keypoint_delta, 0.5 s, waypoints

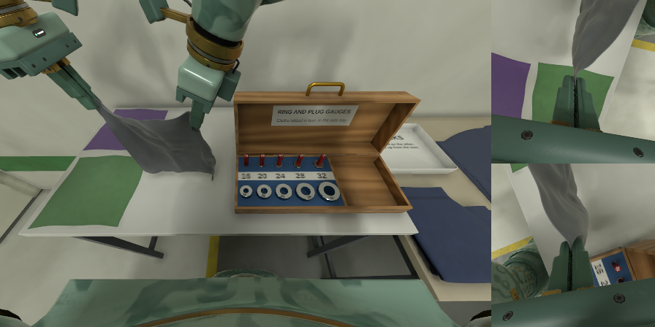R -93 206 251, -39 92 5, 16 2 99, 2. L -305 190 286, 12 99 -1, -1 -1 -100, 2. Base. Head 0 54. Camera 480, 0 81 58, 100 0 0

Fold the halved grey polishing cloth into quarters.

R500497499502501504501501495 L498502500499500504501500495 B500500500 E500500
